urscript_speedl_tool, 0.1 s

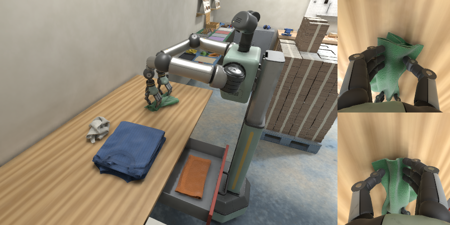R -4 748 1400, 20 98 -8, 91 -22 -36, 39, tips 0 -29 145, 23 28 147, 0 28 147, -23 28 147. L -85 740 1218, 13 99 -5, -91 14 38, 41, tips 0 30 145, 23 -28 147, 0 -28 147, -23 -29 147. Base. Camera 1635, 2 55 83, 100 -3 0

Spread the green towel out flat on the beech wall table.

speedl(in_tool([0.002, -0.012, 0.000, 0.03, 0.02, 0.00]), a=5) # right
rq_move(166) # right
set_thumb([0.000, 0.000, 0.000]) # right
set_index([0.000, 0.000, 0.000]) # right
set_middle([0.000, 0.000, 0.000]) # right
set_ring([0.000, 0.000, 0.000]) # right
speedl(in_tool([-0.004, 0.004, 0.007, 0.13, 0.02, -0.01]), a=5) # left
rq_move(162) # left
set_thumb([0.000, 0.010, 0.000]) # left
set_index([0.000, -0.014, 0.000]) # left
set_middle([0.000, -0.014, 0.003]) # left
set_ring([0.000, -0.017, 0.000]) # left
set_base([0.000, 0.000, 0.00])
